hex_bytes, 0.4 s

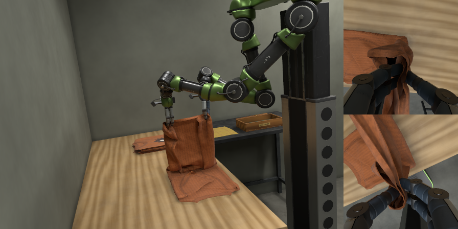R 141 355 1568, -4 99 -16, 23 16 96, 0, tips 0 -8 146, 12 5 147, -12 5 147. L -54 358 1529, 0 100 -1, -20 1 98, 0, tips 0 12 146, 12 -4 146, -12 -4 148. Base. Camera 646, -2 20 98, 99 12 0

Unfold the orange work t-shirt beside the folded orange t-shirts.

8678DF7D1800800800FFF8008008008008008008008008007F88F57F9800800800FFF800800800800800800800800800800800800
